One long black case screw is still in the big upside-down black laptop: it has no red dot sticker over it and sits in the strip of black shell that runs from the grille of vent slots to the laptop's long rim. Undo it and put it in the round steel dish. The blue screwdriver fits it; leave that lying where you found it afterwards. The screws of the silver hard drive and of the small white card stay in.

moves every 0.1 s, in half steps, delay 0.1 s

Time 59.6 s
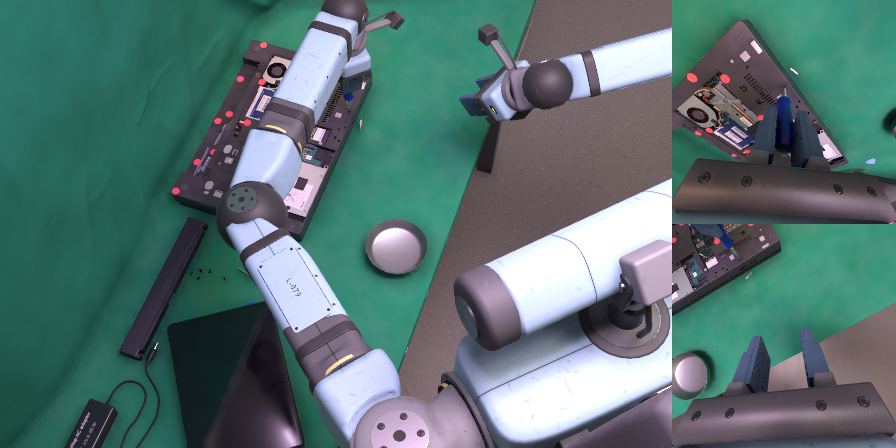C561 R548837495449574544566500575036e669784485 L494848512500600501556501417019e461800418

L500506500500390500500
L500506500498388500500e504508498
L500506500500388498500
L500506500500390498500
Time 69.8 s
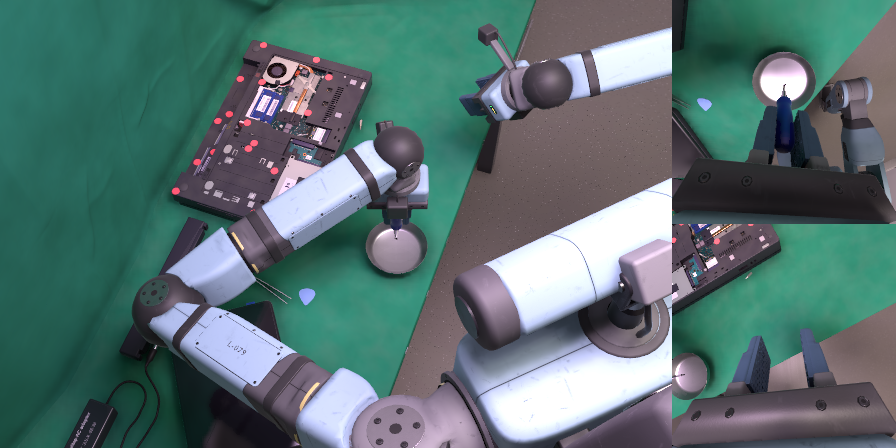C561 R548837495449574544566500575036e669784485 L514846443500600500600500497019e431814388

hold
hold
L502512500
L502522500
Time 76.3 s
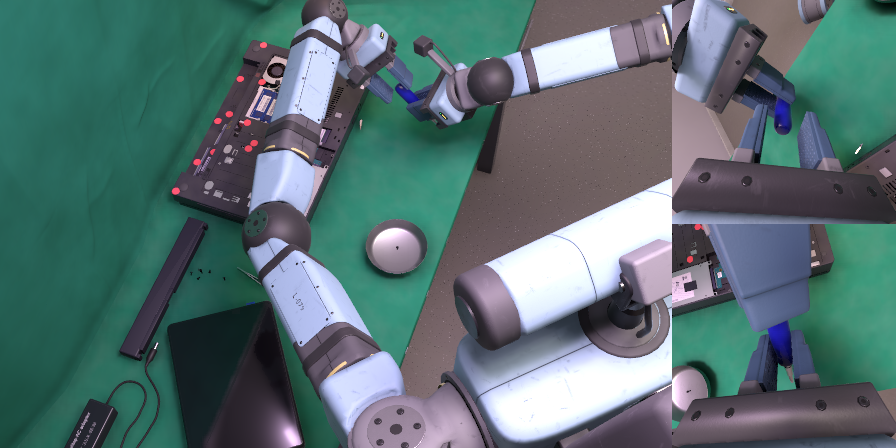C561 R524847498440574530545500589019e649788489 L514835501567567467427567487036e467812418

R491508505490520497500 L435448462
R487512506485528496500 L430454440e417504452
R487514508485530496500 L429454434e416500446
R487516510485532496500 L431452434500500500540
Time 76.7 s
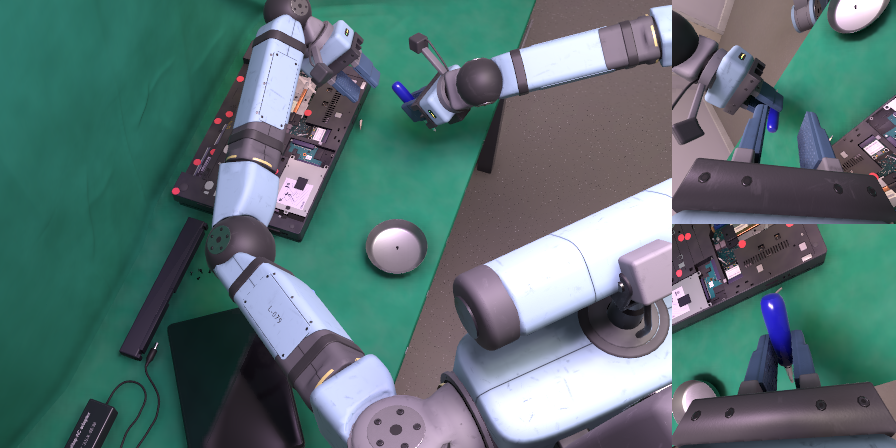C561 R522849499449579533561507579019e643790489 L499824490567567467427567487036e451812408

R487516510483532496500 L431452434500500500540e424488443
R485514508483532496500 L438460439498502500540e431474448
R487514508485532494500 L451468452498502500531e448478456
R487516508485532494500 L472480471
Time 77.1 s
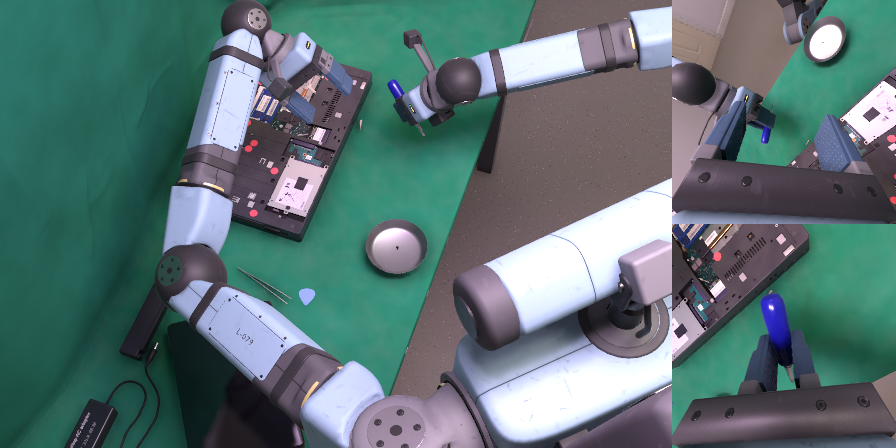C561 R519852501458584534577512563019e637792489 L487816478566567467426566487077e439809399

R487516508483532496500 L489492489
R487516508483532496500
R487514508483532494500
R487514508483532494500
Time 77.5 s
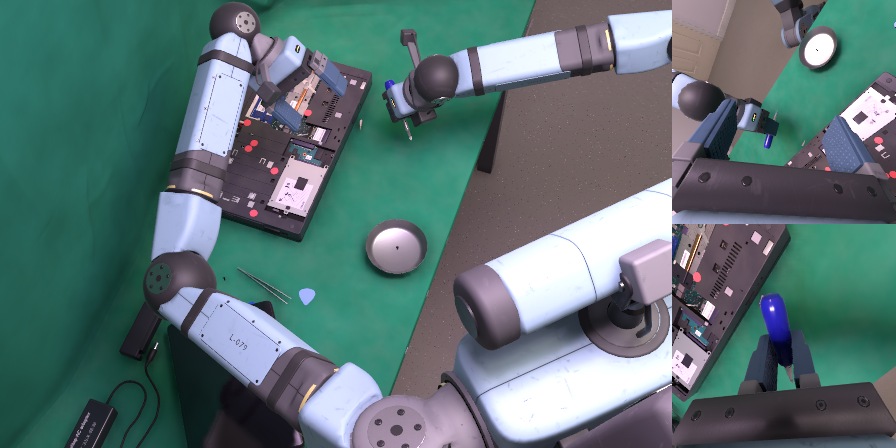C561 R516856503472591531592516537019e627795487 L485814476566567467426566487094e435808396

R487514506485532496500
R487514506485532496500 L500500500
R487514506483532496500
R487514506483532496500
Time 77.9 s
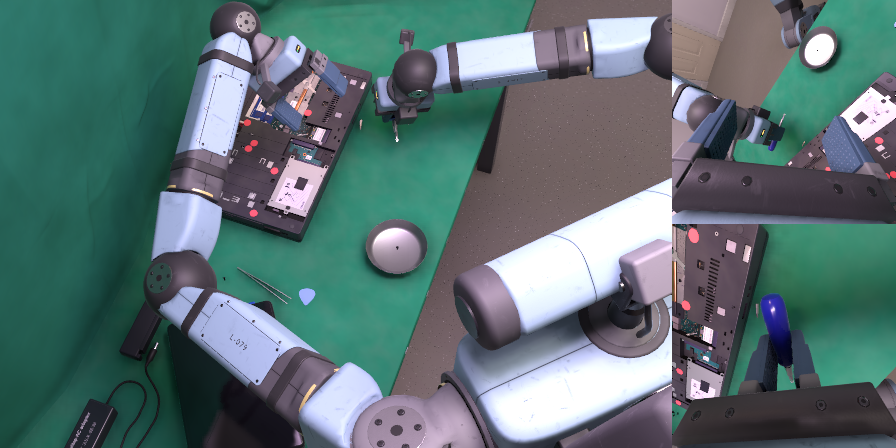C561 R513859504483595525598515511019e619798486 L485814475566567467426567487094e435808396

R485514506485534494500
R485514506485534494500
R485514506483532496500
R487514506483532496500
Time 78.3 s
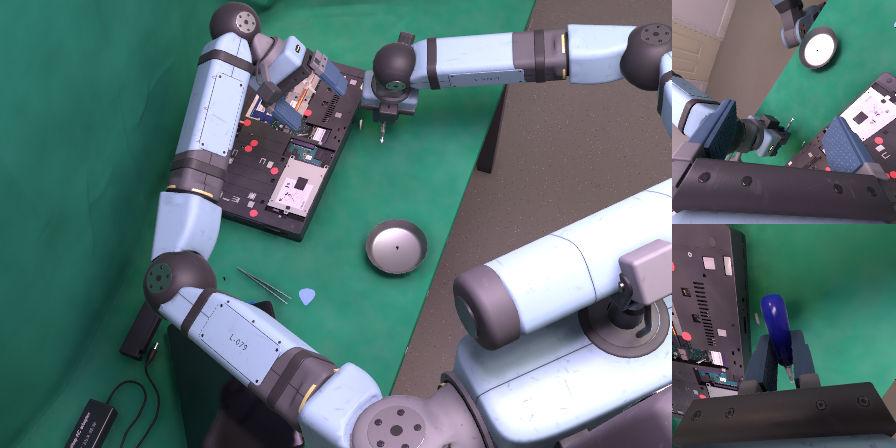C561 R510863506492598516598511483019e611801483 L485814475566567467426567487094e435808396

R487514506485532496500
R484514504485530496500
R485514506483530494500
R486520504485528496500
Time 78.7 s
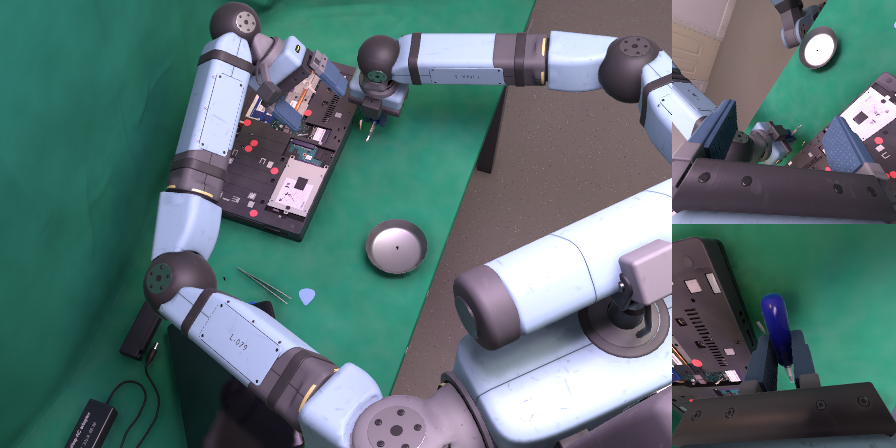C561 R506866507499600504591503459019e602804480 L485814475566567467426566487094e435808396

R490530503492520497500
R496536502496510499500
R500536500
R500528500
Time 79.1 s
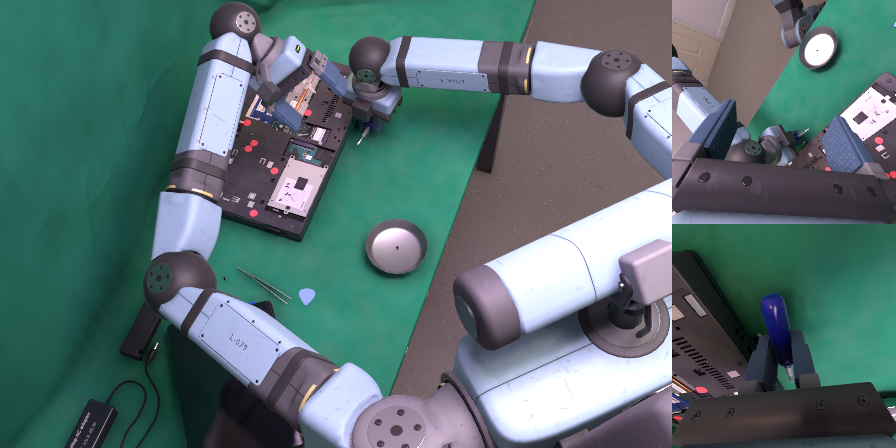C561 R505873507500600500587500450019e598808477 L485814476566567467426567487094e435808396

R500518500
R500508500
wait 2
R500504498500500500510
hold
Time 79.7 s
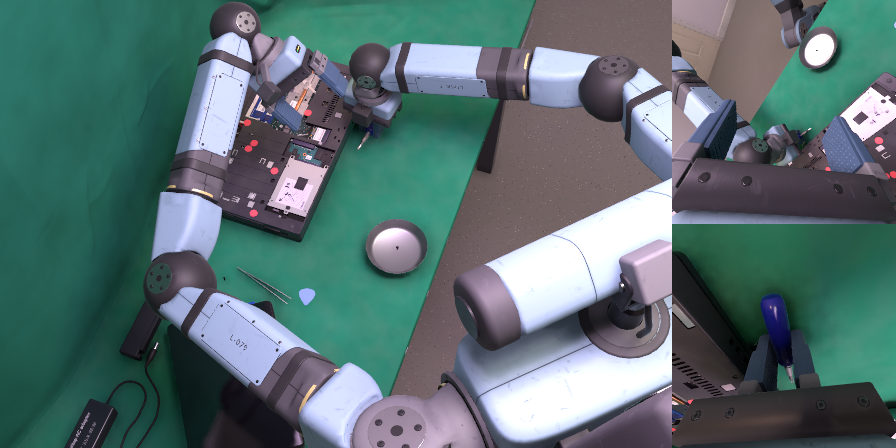C561 R505875508500600500587500450019e598809476 L485814475566567467426567487094e435808396

hold
R500502500
R500494500
R500482500
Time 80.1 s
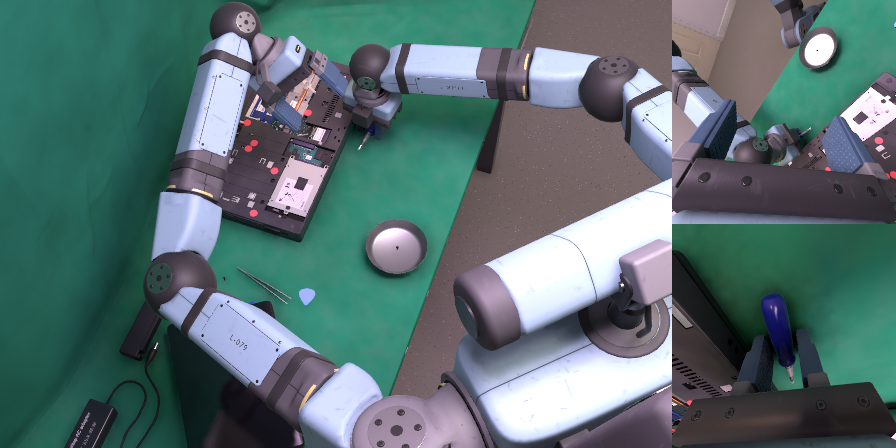C561 R505876507500600500587500450029e598809476 L485814475566567467426567487094e435808396

R502462500
R505444495
R513432488500500500540
R525424479498500500540
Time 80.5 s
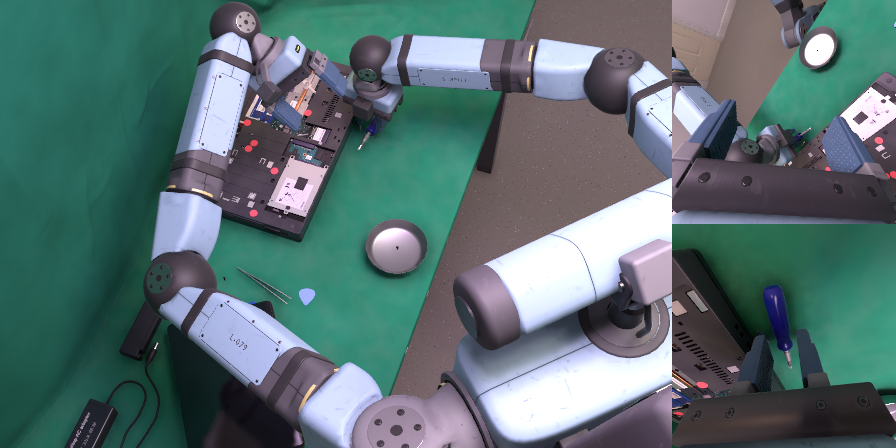C561 R506866506500600501587500450029e602803479 L485814476566567467426567487094e435808396

R534422469498500500540
R538420465500500500540
R534430467500500500540
R525450477498500500540
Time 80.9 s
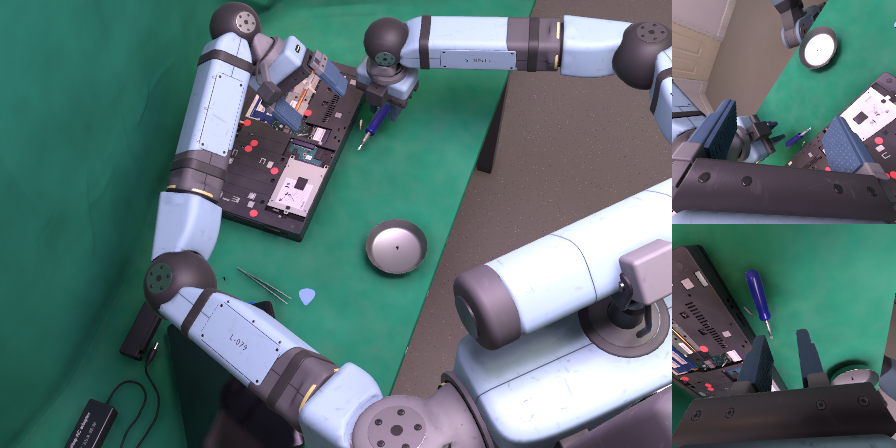C561 R513849500500600501587501450030e613795485 L485814475566567467426567487094e435808396

R514472486498500498540
R505488495500500498531
hold
hold
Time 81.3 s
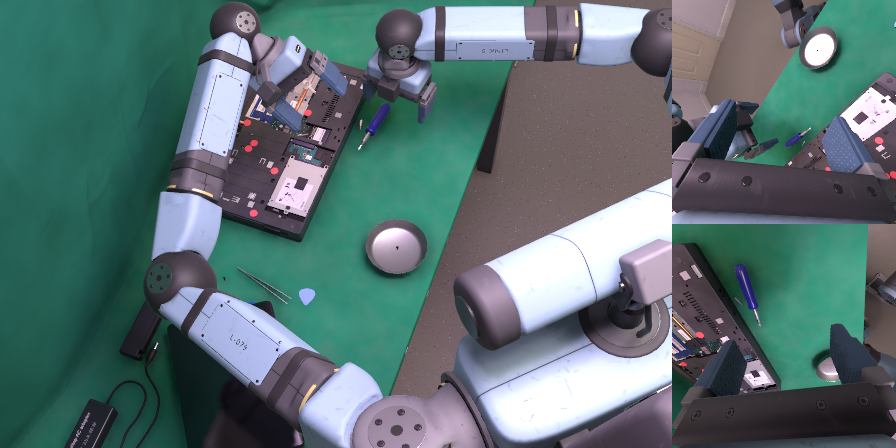C561 R516843497500600500587500450094e616793485 L485814476566567467426567487094e435808396

hold
hold
hold
hold
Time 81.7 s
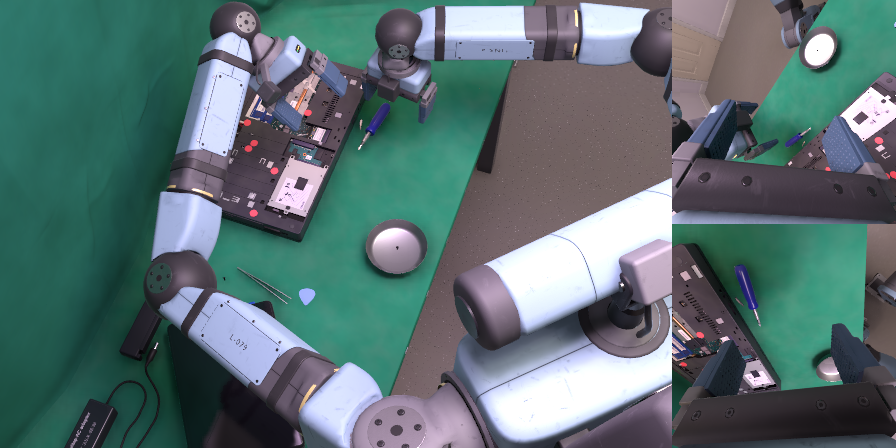C561 R516843497500600500587500450094e615793485 L485814476566567467426567487094e435808396

hold
hold
hold
hold
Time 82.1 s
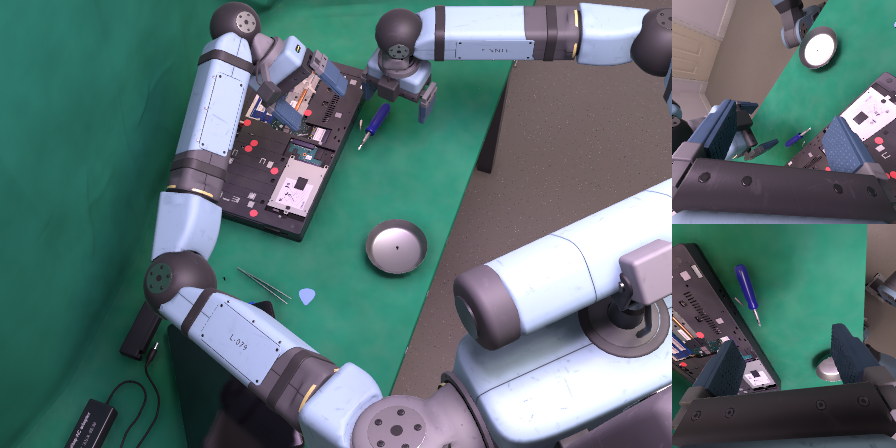C561 R516843497500600500587500450094e615793485 L485814476566567467426567487094e435808396

done
